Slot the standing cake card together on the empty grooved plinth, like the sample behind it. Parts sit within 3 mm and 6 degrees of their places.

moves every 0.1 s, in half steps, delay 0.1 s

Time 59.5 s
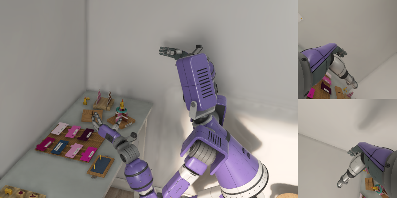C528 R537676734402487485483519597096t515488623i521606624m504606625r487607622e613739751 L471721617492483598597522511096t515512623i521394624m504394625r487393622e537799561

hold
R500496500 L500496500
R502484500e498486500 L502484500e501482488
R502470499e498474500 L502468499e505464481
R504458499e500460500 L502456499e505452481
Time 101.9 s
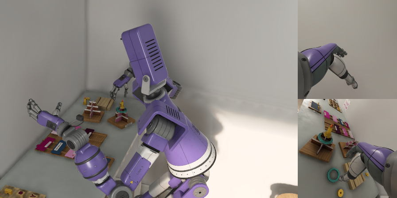C528 R477767757494600501420496440073t515503624i523590626m506591626r490540566e555736733 L409688581467483593591522536096t515512623i521394624m504394625r487393622e492761535

R503544505498514493500
R500528502499508496500
R500516500500504498500
R500506500500502500500
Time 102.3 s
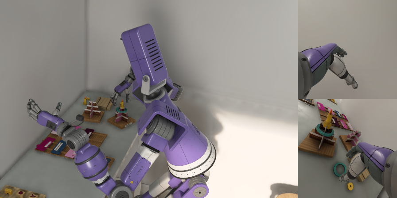C528 R479776758500600499414500449073t515503624i523590626m506591626r490540566e556738732 L409688581467483593591522536096t515512623i521394624m504394625r487393622e492761535

hold
hold
R500524500t500503500i500498500m500497500
R500546498t500505500i500499500m500498500
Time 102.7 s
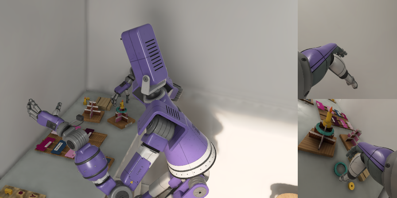C528 R479777758500600499414500449073t515503624i523590626m506591626r490540566e557738731 L409688581467483593591522536096t515512623i521394624m504394625r487393622e492761535

R502548499t500515500i500494500m500493499r500501498e501508494
R500536500t500503500i500499500m500498500r500501500
R500526500t500497500r500500501
R500518500m500502500
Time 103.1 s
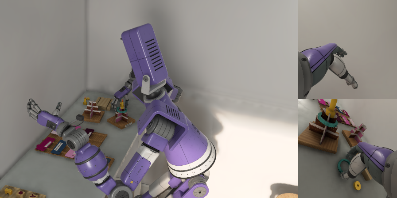C528 R479786758500600499414500449060t515512624i523587626m506586625r490541565e557740730 L409688581467483593591522536096t515512623i521394624m504394625r487393622e492761535

hold
Rt500497500m500502500
Rt500496500
hold
Rt500501500i500498500m500498501
Rt500504500i500496500m500495501
Rm500495500
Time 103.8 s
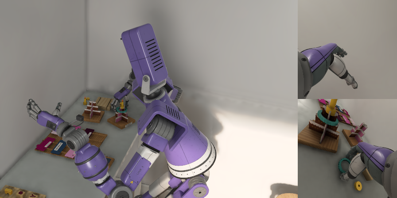C528 R479787758500600500414500449064t515508624i523587626m506586625r490540566e556741730 L409688581467483593591522536096t515512623i521394624m504394625r487393622e492761535

R502506500t500505500i500496500
Ri500496500m500495500
Rt500505500i500496500m500495500
Ri500495500m500495500
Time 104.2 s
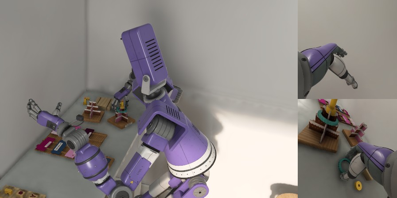C528 R479787758500600500414500449058t515509624i523583626m506582625r490540566e556741730 L409688581467483593591522536096t515512623i521394624m504394625r487393622e492761535

Ri500495500m500495500
Rt499500500i500495500m500501500
Ri500495500m500501500
Ri500495500
Rt500504500i500498500m500498500r500500499
Rt500509499i500497499m500496499r500500497
hold
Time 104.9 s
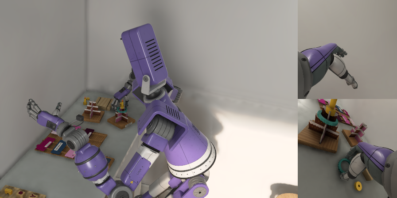C528 R479787758500600499414499450055t515509624i524579626m506580625r490540566e556741730 L409688581467483593591522536096t515512623i521394624m504394625r487393622e492761535

Rt500509500i500496500r500500497
Rm500496500r500500497
hold
Rr500500497
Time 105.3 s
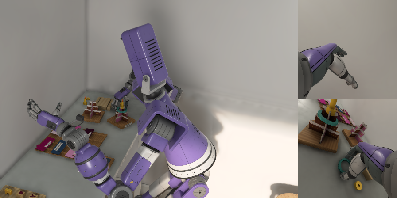C528 R479787758500600499414500450053t515510624i524578626m506579625r490540562e556741730 L409688581467483593591522536096t515512623i521394624m504394625r487393622e492761535

hold
R502504500
R502492500r500501498
R500476500
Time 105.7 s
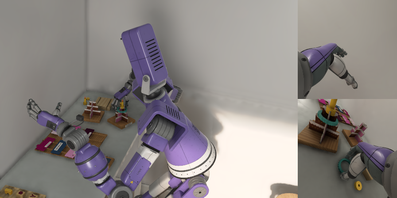C528 R479787758500600499414500450053t515511625i524578626m506579625r490540559e556741730 L409688581467483593591522536096t515512623i521394624m504394625r487393622e492761535

R499452498
R497432497500498500500i499496499r500501499
R487416493
R477406486
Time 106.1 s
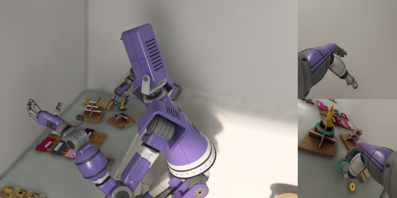C528 R479776758500600500414500449053t515511625i524578625m506579625r490542557e557738731 L409688581467483593591522536096t515512623i521394624m504394625r487393622e492761535

R459408473500498500500
R442418461
R426446451498496500500
R413472444e447470530
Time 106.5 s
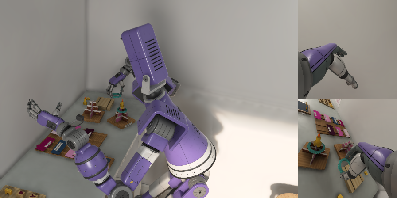C528 R469758751500600500415500448053t515511625i524578625m506579625r490542557e552732736 L409688581467483593591522536096t515512623i521394624m504394625r487393622e492761535

R408490440500496500500e445464530
R410498441
R417500445500498502500
R427500453
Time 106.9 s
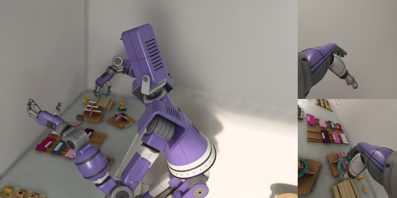C528 R450756739501600500416500446053t515511625i524578625m506579625r490542557e540725743 L409688581467483593591522536096t515512623i521394624m504394625r487393622e492761535

R441502463500498502500
R454504470
R473510483
R491514496
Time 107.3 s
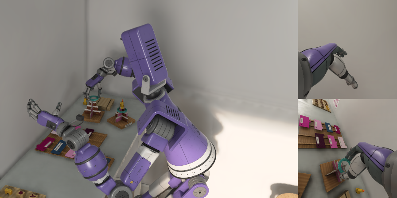C528 R438756731500600499417500445053t515511625i524578625m506579625r490542557e530719746 L409688581467483593591522536096t515512623i521394624m504394625r487393622e492761535

R500512500
hold
hold
hold
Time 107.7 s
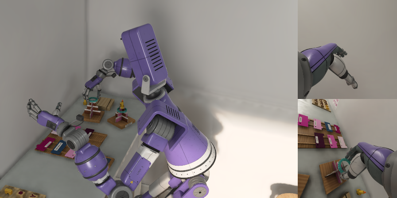C528 R438758731500600499417499445053t515511625i524578625m506579625r490542557e529719746 L409688581467483593591522536096t515512623i521394624m504394625r487393622e492761535

R500500500502500500500
R500504498506500499500
R501506496508500500500
R501508496
R500510498
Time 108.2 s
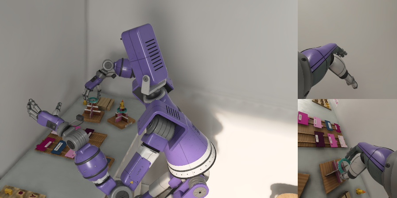C528 R438759731500600503417502445053t515511625i524578625m506579625r490542557e530719746 L409688581467483593591522536096t515512623i521394624m504394625r487393622e492761535

R500512500
R500512502
R500512500
R500512500
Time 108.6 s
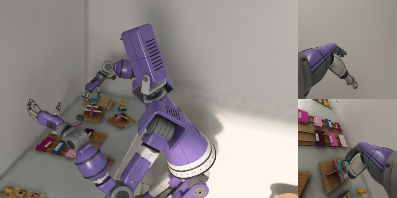C528 R438761730500600503417502445053t515511625i524578625m506579625r490542557e530719746 L409688581467483593591522536096t515512623i521394624m504394625r487393622e492761535

R500514500
R500514500
R500514500
R500514500
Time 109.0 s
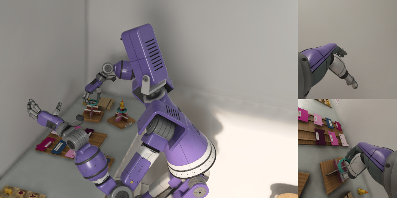C528 R438763730500600503417502445053t515511625i523578625m506579625r490542557e530719745 L409688581467483593591522536096t515512623i521394624m504394625r487393622e492761535

R500514500
R500512500
R500512500
R500510500
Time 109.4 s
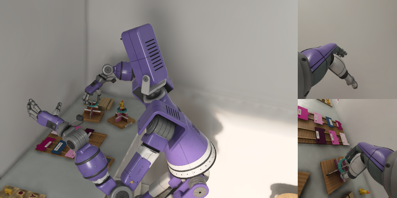C528 R438766730500600504417502445053t515511625i523578625m506579625r490542557e530719745 L409688581467483593591522536096t515512623i521394624m504394625r487393622e492761535

R500510500
hold
hold
hold
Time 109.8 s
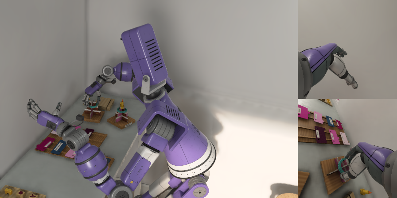C528 R438767730500600503417502445054t515510625i524578625m506579625r490542557e530720745 L409688581467483593591522536096t515512623i521394624m504394625r487393622e492761535

Rt501504500i500498500m500498500
Rt501500500i500499500m500499500
Rt500499500i500501500m500501500
R502500500t500499500i500502500m500502500
Rt500498500i500503500m500503500
R500500500t500497500i500503500m500503500
Rt500495500i500508500m500508500r500499503
Rt500497500r500499505
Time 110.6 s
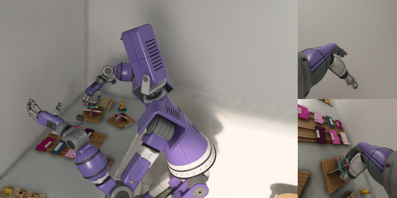C528 R438767730500600503417502445059t515508625i524581625m506582625r490542557e530720745 L409688581467483593591522536096t515512623i521394624m504394625r487393622e492761535

Rr500498506
Rm500501500r500499505
Rr500500504
R500498500
